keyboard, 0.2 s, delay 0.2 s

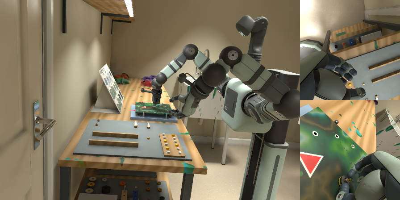R 69 449 1614, -1 100 1, 18 -1 98, 7, tips 14 25 91, 15 50 92, 5 38 53, -8 36 47. L 101 232 872, -61 24 76, -15 -97 19, 25, tips 12 -21 105, 18 -58 106, 4 -58 106, -10 -58 102. Base. Camera 500, 2 24 97, 100 -9 0

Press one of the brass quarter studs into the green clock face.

R> s1 e23 x7
